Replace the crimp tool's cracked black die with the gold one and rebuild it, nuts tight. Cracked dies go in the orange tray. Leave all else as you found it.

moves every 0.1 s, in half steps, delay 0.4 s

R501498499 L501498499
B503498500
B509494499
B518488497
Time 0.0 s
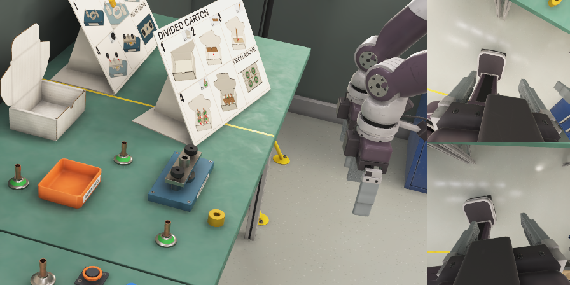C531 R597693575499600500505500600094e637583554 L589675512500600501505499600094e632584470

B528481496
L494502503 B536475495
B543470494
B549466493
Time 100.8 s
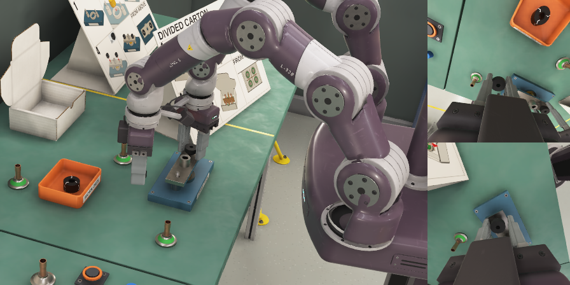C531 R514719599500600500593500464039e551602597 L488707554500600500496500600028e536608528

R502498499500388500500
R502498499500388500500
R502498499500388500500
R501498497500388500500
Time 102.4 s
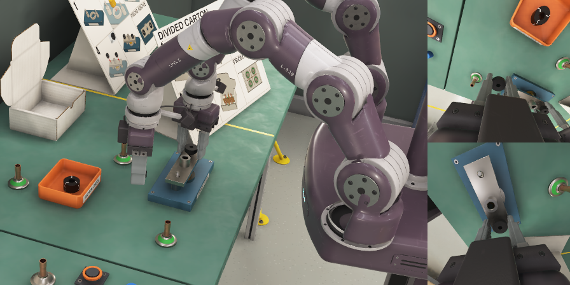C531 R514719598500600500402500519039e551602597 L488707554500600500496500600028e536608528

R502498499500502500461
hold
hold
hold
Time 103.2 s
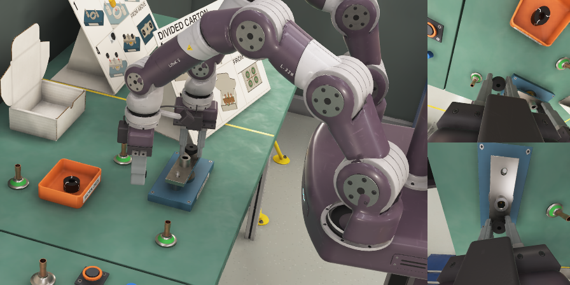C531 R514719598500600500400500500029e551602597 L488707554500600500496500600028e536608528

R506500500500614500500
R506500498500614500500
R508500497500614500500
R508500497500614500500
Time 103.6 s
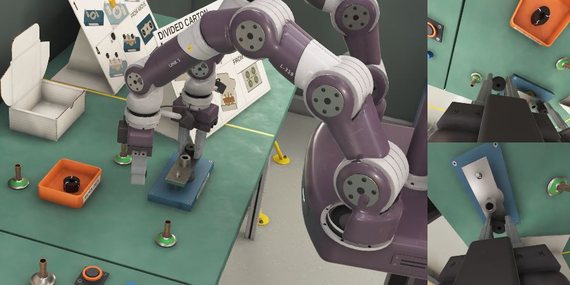C531 R514719598500600500419500559029e551602597 L488707554500600500496500600028e536608528

R508500497502616499500
R509500495502616499500
R509500495500614500500
R508500493500614500500
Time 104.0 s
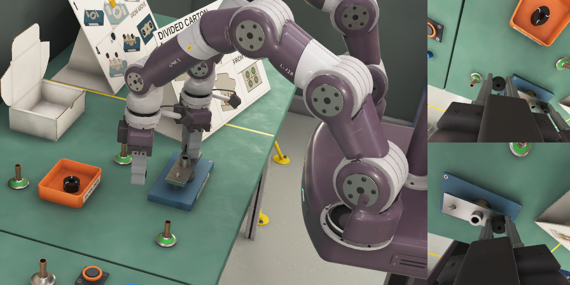C531 R513719599499600500488500599029e551602597 L488707554500600500496500600028e536608528

R508500493499614498500
R507500491499614498500
R507500491500614500500
R506500492500614500500
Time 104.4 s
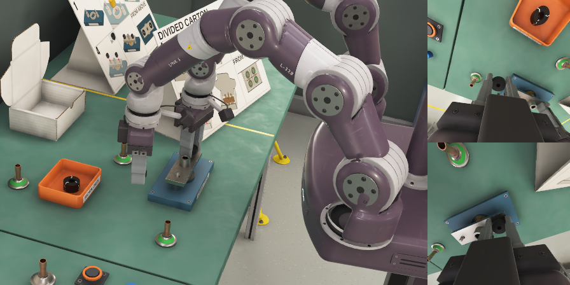C531 R513719599499600500565500576029e551602597 L488707554500600500496500600028e536608528

R505500490498616501500
R505500490498616501500
R503500490498614501500
R503500490498614501500
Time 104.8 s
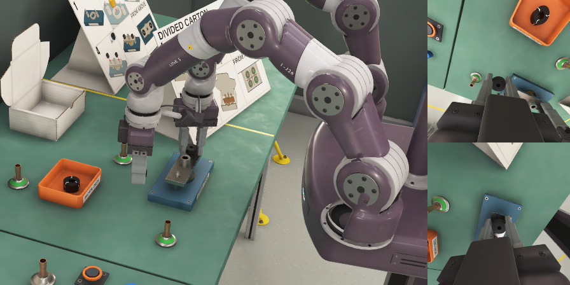C531 R514719600500600501600500503029e551602597 L488707554500600500496500600028e536608528

R501500491499614503500
R501500491501614502500
R499500492501590502500
R500500494500546500500
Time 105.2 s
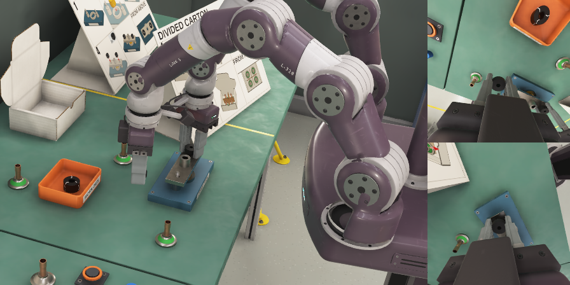C531 R514719599500600500569500428029e551602597 L488707554500600500496500600028e536608528

hold
hold
R500500494501500502510
hold
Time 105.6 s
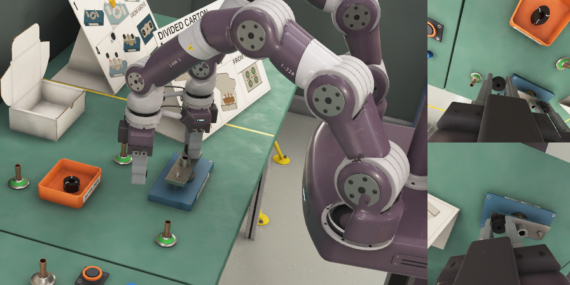C531 R514719599500600500516500401029e551603597 L488707554500600500496500600028e536608528

hold
R501498497
R502498499498494501500
R502498499498454501500
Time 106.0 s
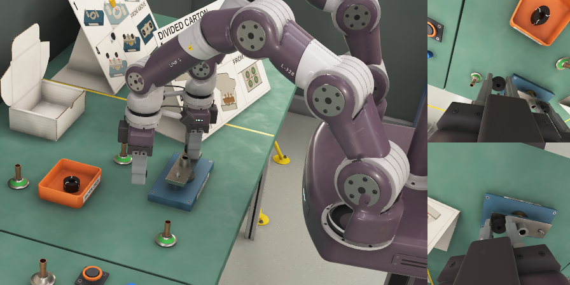C531 R514719599500600500515500401039e551603596 L488707554500600500496500600028e536608528

R502498499500412500500
R502498499500392500500
R502498499500388500500
R502498499500388500500
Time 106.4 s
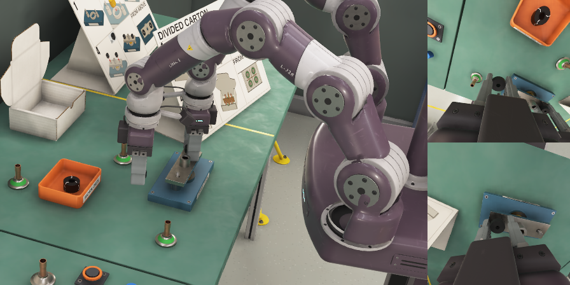C531 R514719598499600500528500404039e551603597 L488707554500600500496500600028e536608528

R502498499500386500500
R502498499499386498500
R502498499499388498500
R502498499500388500500
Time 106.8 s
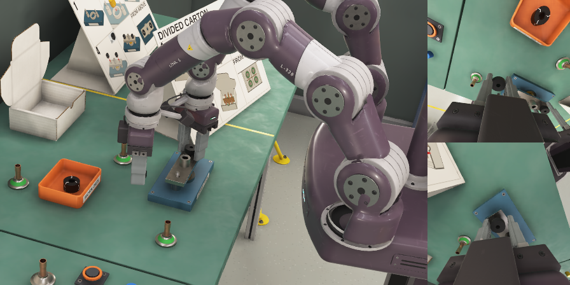C531 R514719598499600500589500454039e551602597 L488707554500600500496500600028e536608528

R502498499500388500500
R502498499500388500500
R502498499500388500500
R502498499500386500500
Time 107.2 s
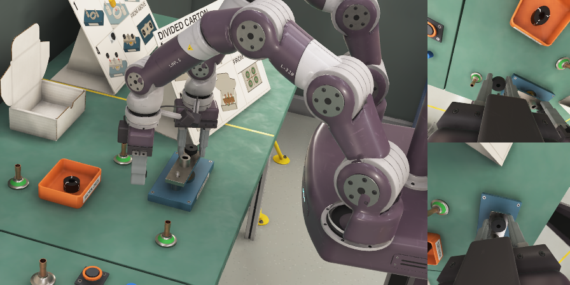C531 R514719598500600500594500535039e551603597 L488707554500600500496500600028e536608528

R501498497500386500500
R501500497500388500500
R502500499500388500500
R502498499500388500500
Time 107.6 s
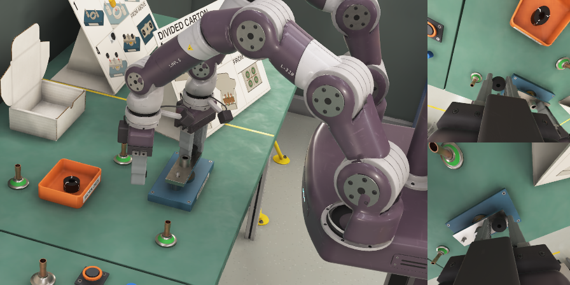C531 R514719598500600500537500593039e551602597 L488707554500600500496500600028e536608528

R502498499500388500500
R502498499500388500500
R500498500500386500500
R500498500500386500500
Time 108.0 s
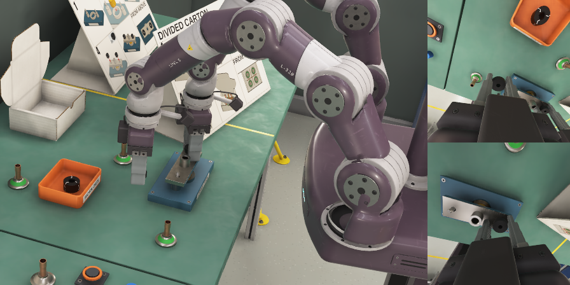C531 R514719598500600500457500590039e551602597 L488707554500600500496500600028e536608528

R502498499502396499500
R502498499502434499500
hold
R502498499500496500500
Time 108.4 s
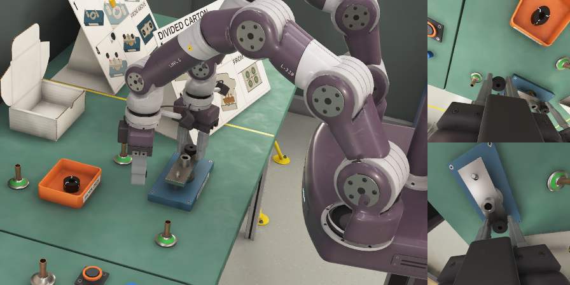C531 R514719598500600499404500528039e551603597 L488707554500600500496500600028e536608528

R502498499500500500461
hold
hold
hold
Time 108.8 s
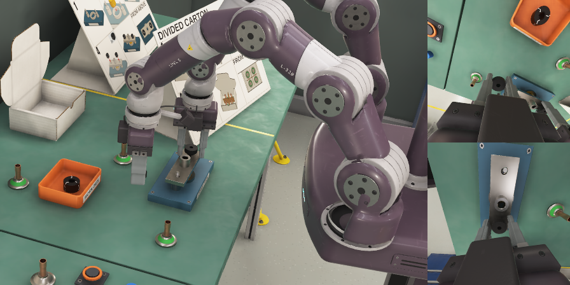C531 R514719598500600500400500499039e551603597 L488707554500600500496500600028e536608528

R504498499500508500500
R504498499500546500500
R504498499501588502500
R504498499501610502500
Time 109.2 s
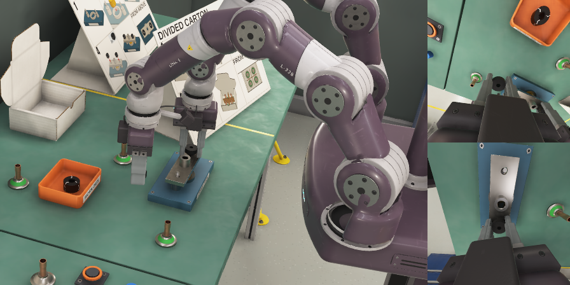C531 R514719598500600500400500499028e551603597 L488707554500600500496500600028e536608528

R504498499501614502500
R506498498500614500500
R506498498500614500500
R506498498501614502500
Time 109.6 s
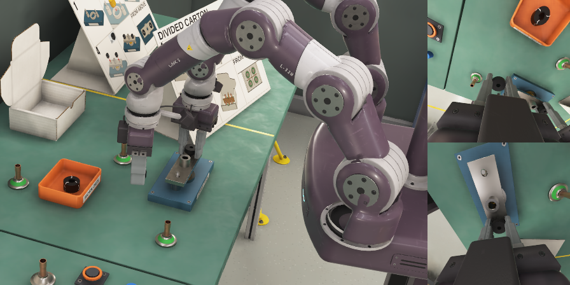C531 R514719599500600500413500550028e551603597 L488707554500600500496500600028e536608528

R507498495501614502500
R507498495500614500500
R507498495500614500500
R507498495500614500500
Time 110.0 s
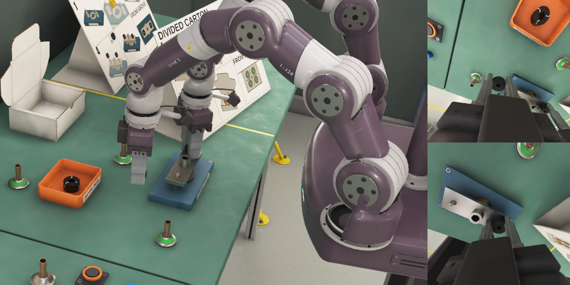C531 R513719599500600500478500598028e551603597 L488707554500600500496500600028e536608528

R506498494500614500500
R506500494500614500500
R506500492500614500500
R506500492500614500500
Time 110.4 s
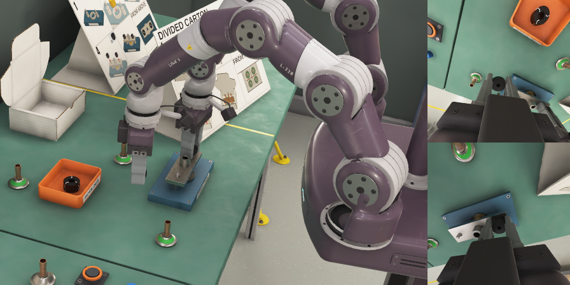C531 R514719599499600500557500582028e551603597 L488707554500600500496500600028e536608528

R506500492500614500500
R506500492500614500500
R504500492500614500500
R503500490498614501500
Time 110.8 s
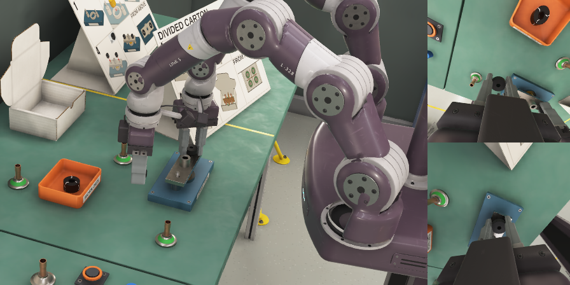C531 R514719599500600500599500513028e551603597 L488707554500600500496500600028e536608528

R501500491499614503500
R501500491501614502500
R502500493501608502500
R500500494500568500500
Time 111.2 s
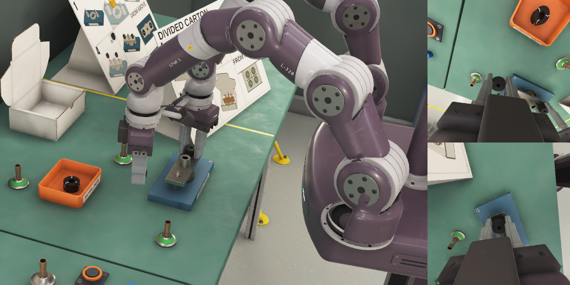C531 R514719599500600500577500436028e551603597 L488707554500600500496500600028e536608528

R500498494500526500500
hold
hold
R500498494501500502511
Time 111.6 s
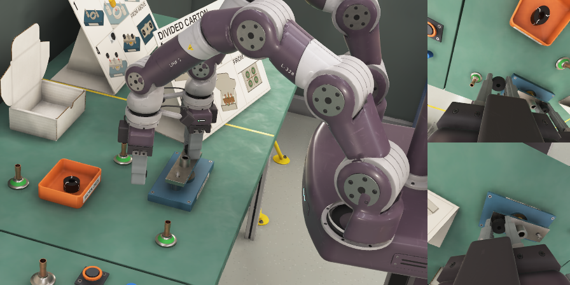C531 R514720599500600500517500402028e551603597 L488707554500600500496500600028e536608528

hold
hold
hold
R502500499498492501500
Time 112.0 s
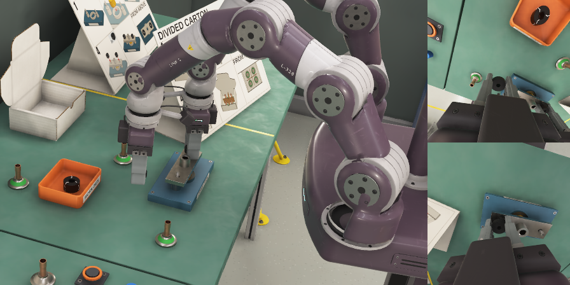C531 R514720599500600500515500401030e551603597 L488707554500600500496500600028e536608528

R503500501498454501500
R502498499500412500500
R502498499502392499500
R502498499500388500500
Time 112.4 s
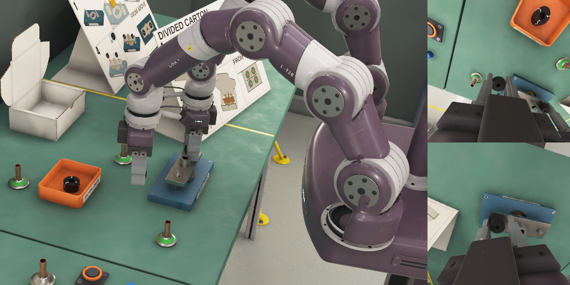C531 R514720598500600500517500402039e551603596 L488707553500600500496500600028e536608528

R502498499499388498500
R502498499500388500500
R502498499500386500500
R502498499500386500500
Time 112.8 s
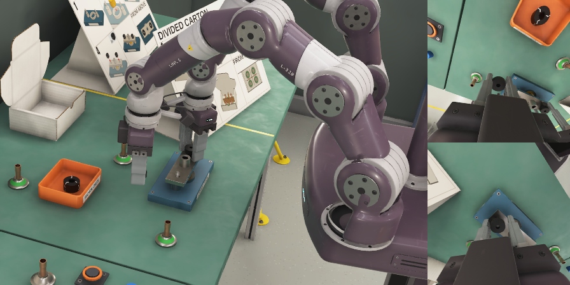C531 R514720598500600500578500437039e551603597 L488707554500600500496500600028e536608528

R502500499499388498500
R502500499499388498500
R502498499500388500500
R501498497500388500500
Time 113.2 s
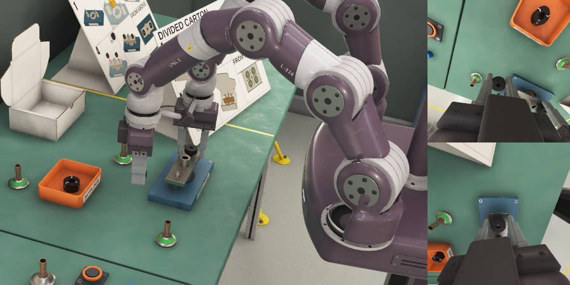C531 R514719598499600500599500515039e551603597 L488707554500600500496500600028e536608528

R501498497500386500500
R502498499500386500500
R502498499500388500500
R502498499500388500500
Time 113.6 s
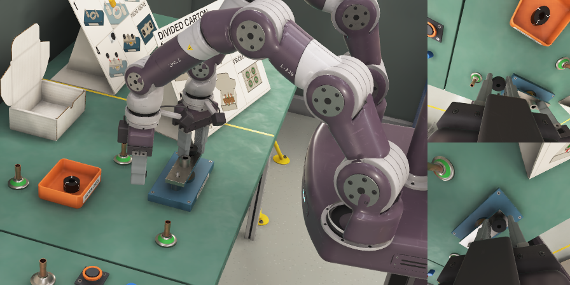C531 R514720598500600500556500583039e551603597 L488707554500600500496500600028e536608528

R502498499500388500500
R502498499500388500500
R502498499500388500500
R502498499500388500500
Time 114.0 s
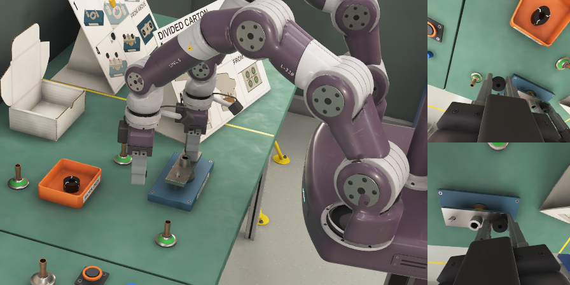C531 R514720598500600500476500597039e551603597 L488707554500600500496500600028e536608528

R502498499500388500500
R502498499500394500500
R502498499500432500500
hold
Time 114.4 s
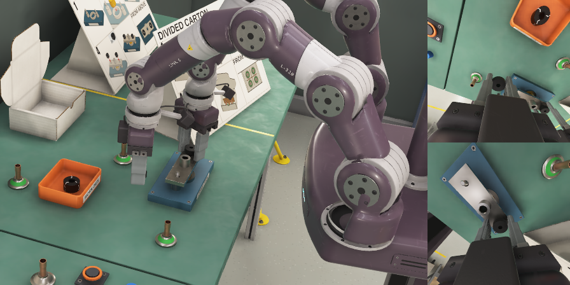C531 R514720598500600500412500548039e551603597 L488707554500600500496500600028e536608528

hold
R501500497500500500461
hold
R502498499
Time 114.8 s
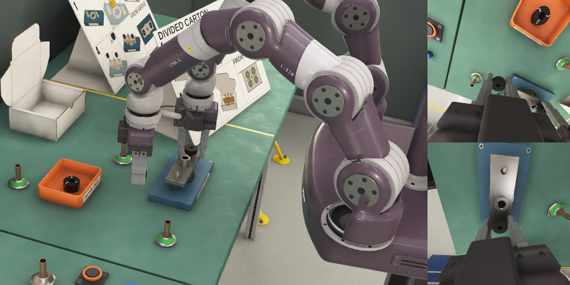C531 R514719598500600500400500499039e551603597 L488707554500600500496500600028e536608528

hold
R504498499502508499500
R504498499502548499500
R504498499500588500500
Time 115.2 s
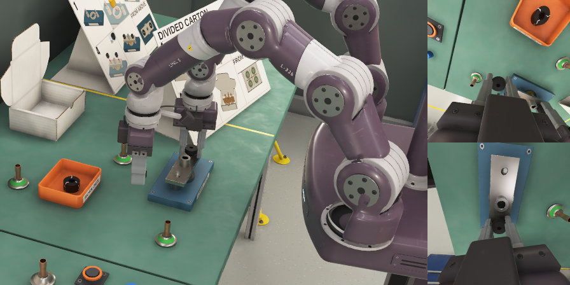C531 R514720598500600499400500499029e551603597 L488707554500600500496500600028e536608528

R504498499500608500500
R504498499500614500500
R506498498500616500500
R506498498500614500500
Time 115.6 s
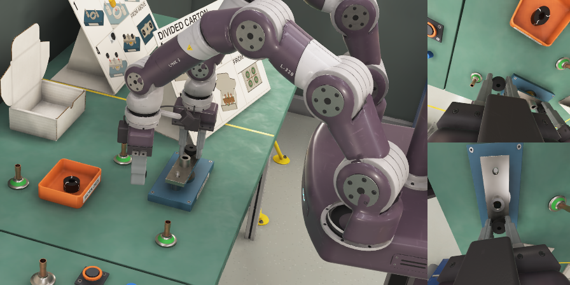C531 R514720598500600500405500531029e551603597 L488707554500600500496500600028e536608528

R508498497502614499500
R508498497502614499500
R507500495500616500500
R507500495500614500500
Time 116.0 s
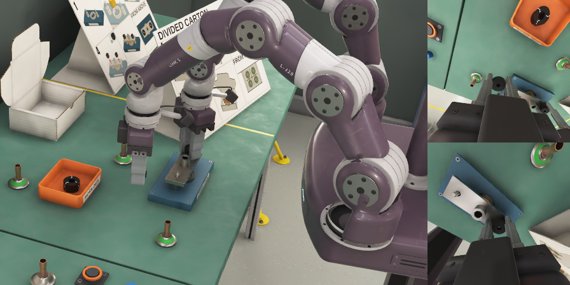C531 R513720599499600500458500591029e551603597 L488707554500600500496500600028e536608528

R507500495500614500500
R506500494500614500500
R506500494500616500500
R506500494500616500500
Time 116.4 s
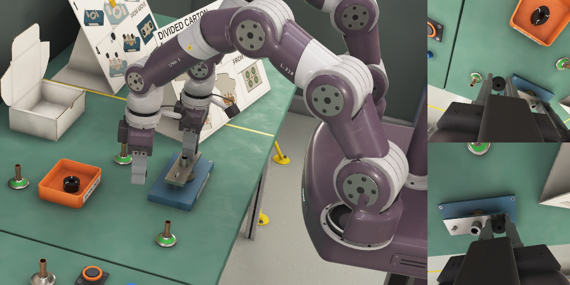C531 R514720599499600500539500592028e551603597 L488707554500600500496500600028e536608528

R506500492500614500500
R506500492500614500500
R504500492500614500500
R504500492500614500500
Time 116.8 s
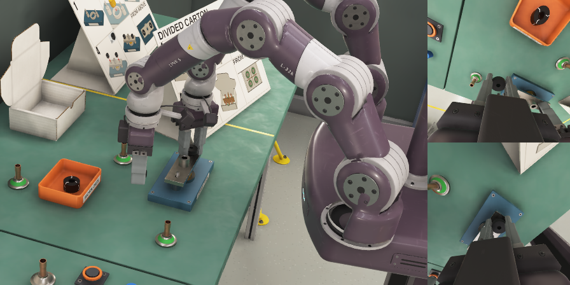C531 R514720599500600500594500533028e551603597 L488707554500600500496500600028e536608528

R504500492501614502500
R502500493501616502500
R502500493501614502500
R502500493501608502500
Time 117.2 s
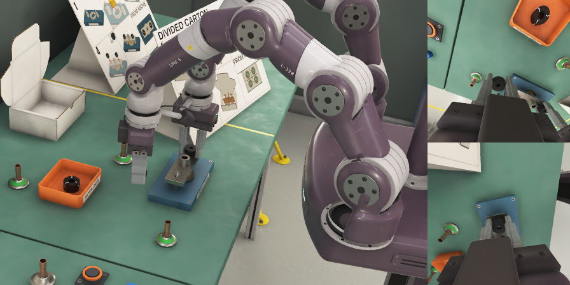C531 R514720599500600500588500453028e551603597 L488707554500600500496500600028e536608528

R502500493501570502500
R502500495500530500500
hold
hold
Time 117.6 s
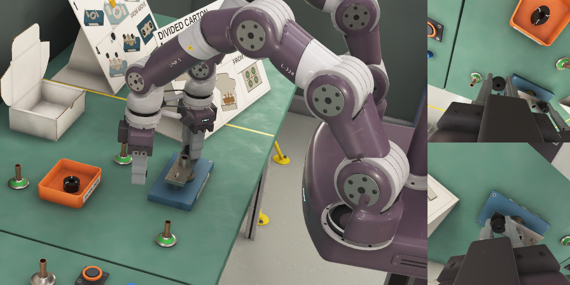C531 R514720599500600500528500404029e551603597 L488707554500600500496500600028e536608528

R504500494500502500510
hold
hold
hold
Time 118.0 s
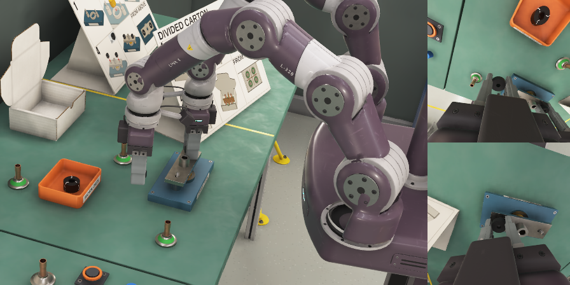C531 R514720599500600500516500401029e551603597 L488707554500600500496500600028e536608528

R502500499500494500500
R502500499500460500500
R504500499500424500500
R504500499499404498500
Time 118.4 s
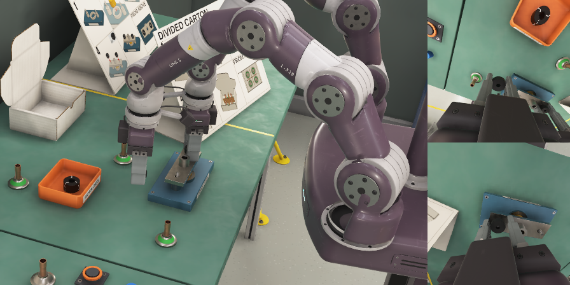C531 R514720598500600500515500401039e551603597 L488707554500600500496500600028e536608528

R504500499499406498500
R502502499500440500461
hold
R503500497499500498503
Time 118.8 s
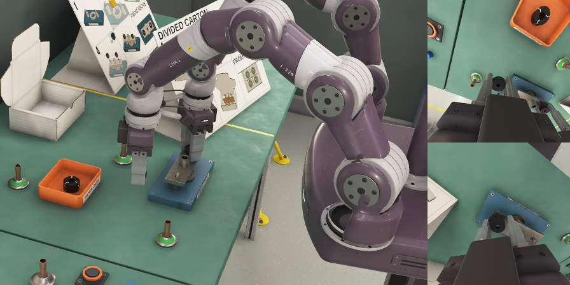C531 R514720598500600500558500418039e551603597 L488707554500600500496500600028e536608528

hold
R503498497500500500500
hold
R502498499
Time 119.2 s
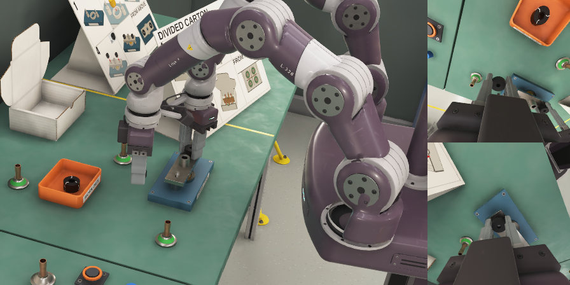C531 R514720599500600500575500434032e551603597 L488707554500600500496500600028e536608528

hold
R503498501
R503498503500500500468
hold
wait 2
